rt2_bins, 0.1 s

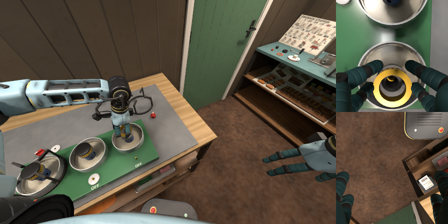R 274 -348 219, -1 0 -100, 0 100 0, 112, tips 19 -66 131, 19 66 131, -19 66 131, -19 -66 131. L 387 248 136, -14 22 -97, 83 56 0, 28, tips 18 25 129, 19 -19 129, -19 -33 131, -19 36 131. Base. Camera 129 8 612, 63 7 -77, 11 -99 0

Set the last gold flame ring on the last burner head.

0 128 128 128 128 128 128 0 128 128 128 128 128 128 128 128 128 128 128 128 128 128 126 128 128 128 191 128 128 128 128 128 128 128 128 128 128 128 128 128 128 128
